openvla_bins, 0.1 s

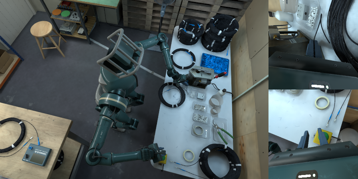R 200 430 1115, 65 20 73, 28 83 -48, 30. L 465 -44 1432, 75 45 48, -62 22 76, 2. Base. Camera 2053, 0 -44 -90

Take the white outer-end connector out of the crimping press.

130 110 136 117 111 103 70 127 127 127 128 127 128 0 128 128 128
